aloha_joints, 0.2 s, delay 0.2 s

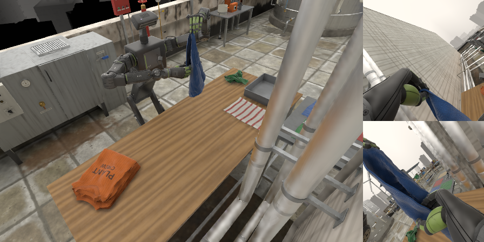R joints 102 50 -99 114 48 0 131, 475 12 450, -17 98 -12, 98 18 8, 26, tips 15 27 124, 21 67 125, 4 68 125, -13 68 122, -27 70 109. L joints 109 35 -58 81 115 -47 -17, 511 29 680, 41 -66 -63, -16 62 -76, 0, tips 15 -41 125, 22 -53 126, 2 -46 125, -12 -46 121, -28 -49 109. Torso joints 462. Base. Camera 1357 -870 1113, -54 49 -68, 70 71 -4
[1.908, 0.616, -1.010, 1.413, 2.012, -0.823, -0.304, 0.00, 0.015, -0.041, 0.125, 0.022, -0.053, 0.126, 0.002, -0.046, 0.125, -0.012, -0.046, 0.121, -0.028, -0.049, 0.109, 1.784, 0.878, -1.723, 1.993, 0.846, -0.006, 2.284, 0.27, 0.015, 0.027, 0.124, 0.021, 0.067, 0.125, 0.004, 0.068, 0.125, -0.013, 0.068, 0.122, -0.027, 0.070, 0.109, 0.462, 0.000, 0.000, 0.000]

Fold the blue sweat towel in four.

[1.908, 0.616, -1.010, 1.413, 2.012, -0.823, -0.305, 0.00, 0.019, -0.072, 0.108, 0.019, -0.032, 0.117, 0.005, -0.039, 0.121, -0.012, -0.047, 0.121, -0.028, -0.050, 0.109, 1.784, 0.878, -1.722, 1.993, 0.846, -0.006, 2.284, 0.27, 0.015, 0.026, 0.124, 0.021, 0.067, 0.125, 0.004, 0.068, 0.125, -0.013, 0.068, 0.122, -0.027, 0.070, 0.109, 0.462, 0.000, 0.000, 0.000]
